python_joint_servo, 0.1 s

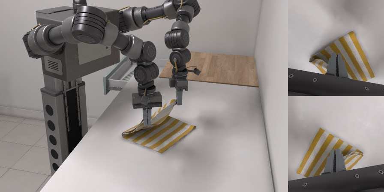R joints 114 11 -127 102 -54 15 43, 524 -124 948, 3 0 -100, -71 -70 -2, 3. L joints 111 12 -122 101 -59 14 42, 525 118 948, 3 0 -100, 70 -71 2, 2. Torso joints 733. Base. Camera 1222 -1091 1596, -54 73 -41, 80 60 1
right.servo_j([1.981, 0.199, -2.214, 1.779, -0.947, 0.254, 0.758])
right.gripper.move(0.003)
left.servo_j([1.938, 0.208, -2.135, 1.757, -1.033, 0.237, 0.728])
left.gripper.move(0.002)
torso.move(0.733)
base.move(0.000, 0.000, 0.000)

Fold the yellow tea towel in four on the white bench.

right.servo_j([1.933, 0.190, -2.205, 1.689, -0.970, 0.276, 0.692])
right.gripper.move(0.004)
left.servo_j([1.906, 0.186, -2.157, 1.663, -1.023, 0.269, 0.667])
left.gripper.move(0.000)
